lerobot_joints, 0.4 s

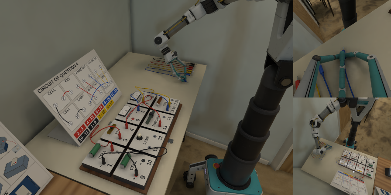R joints 55 54 -93 67 114 -87 -3, 328 -399 8, -60 38 -70, 80 25 -54, 15, tips 0 -5 199, 13 9 196, 18 -10 178. Torso joints 517. Base. Camera 444 753 711, 9 -79 -60, -99 -12 0
{"j1.pos": 55.1, "j2.pos": 54.2, "j3.pos": -93.3, "j4.pos": 67.4, "j5.pos": 114.2, "j6.pos": -87.0, "j7.pos": -2.8, "grip.pos": 9, "thumb_x.pos": 0.0, "thumb_y.pos": -4.9, "thumb_z.pos": 198.8, "index_x.pos": 12.9, "index_y.pos": 9.0, "index_z.pos": 196.3, "middle_x.pos": 18.3, "middle_y.pos": -10.5, "middle_z.pos": 178.4, "t1.pos": 517.0, "forward.pos": 0.0, "left.pos": 0.0, "turn_left.pos": 0.0}

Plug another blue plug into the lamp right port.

{"j1.pos": 57.9, "j2.pos": 57.6, "j3.pos": -92.6, "j4.pos": 75.8, "j5.pos": 114.3, "j6.pos": -87.9, "j7.pos": 3.0, "grip.pos": 0, "thumb_x.pos": 0.0, "thumb_y.pos": 3.6, "thumb_z.pos": 195.5, "index_x.pos": -0.1, "index_y.pos": -0.3, "index_z.pos": 190.4, "middle_x.pos": 17.7, "middle_y.pos": -10.7, "middle_z.pos": 178.3, "t1.pos": 517.0, "forward.pos": 0.1, "left.pos": 0.0, "turn_left.pos": 0.0}
